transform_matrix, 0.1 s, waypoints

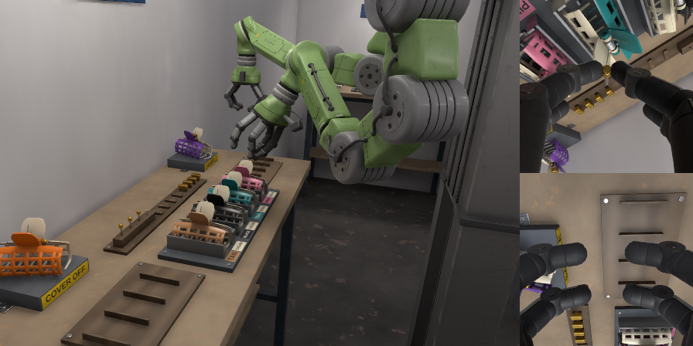R 524 -439 1032, 0 0 -100, -100 0 0, 26, tips 18 -21 131, 18 21 131, -18 20 130, -18 -20 130. L 397 -71 1017, 46 9 -88, 46 83 33, 4, tips 19 10 147, 18 -10 147, -18 -40 147, -18 41 147. Base. Camera 127 899 1333, 23 -91 -35, -96 -26 4
right matrix: 0.003 -1.000 0.001 0.524 -1.000 -0.003 0.003 -0.439 -0.003 -0.001 -1.000 1.032; gripper: 0.026; thumb: 0.018 -0.021 0.131; index: 0.018 0.021 0.131; middle: -0.018 0.020 0.130; ring: -0.018 -0.020 0.130
left matrix: -0.759 0.458 0.463 0.397 0.555 0.827 0.092 -0.071 -0.340 0.327 -0.882 1.017; gripper: 0.004; thumb: 0.019 0.010 0.147; index: 0.018 -0.010 0.147; middle: -0.018 -0.040 0.147; ring: -0.018 0.041 0.147
base: 0.000 0.000 0.000

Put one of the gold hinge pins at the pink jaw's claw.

right matrix: 0.002 -1.000 0.005 0.523 -1.000 -0.002 0.003 -0.440 -0.003 -0.005 -1.000 1.032; index: 0.018 0.022 0.131; middle: -0.018 0.021 0.130; ring: -0.018 -0.020 0.129
left matrix: -0.792 0.226 0.567 0.358 0.291 0.956 0.025 -0.099 -0.537 0.185 -0.823 1.007; gripper: 0.000; thumb: 0.019 0.005 0.145; index: 0.018 -0.002 0.144
